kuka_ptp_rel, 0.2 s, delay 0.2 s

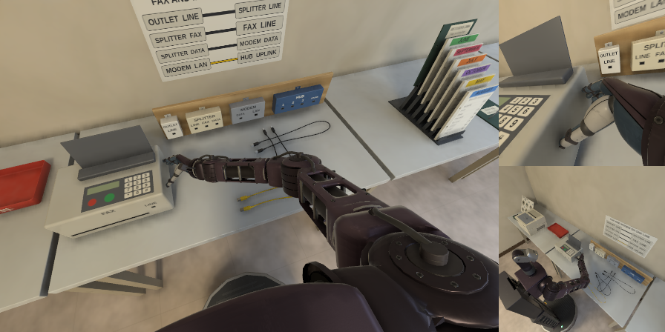R joints 52 15 -87 66 3 -10 127, 565 119 75, 1 84 -54, 100 -2 0, 81, tips 15 -9 104, 21 91 103, 4 90 106, -11 90 102, -23 88 86. Torso joints 686. Base. Head -19 55. Camera 121 -31 656, 54 -18 -82, -32 -95 0

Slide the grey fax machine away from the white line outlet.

PTP_REL {A1 0.01, A2 0.09, A3 0.01, A4 0.07, A5 0.01, A6 0.03, A7 0.01}
GRIP(71.6)
SET_thumb({thumb_x -1.3, thumb_y -1.2, thumb_z 0.1})
SET_index({index_x -0.9, index_y 0.2, index_z -0.2})
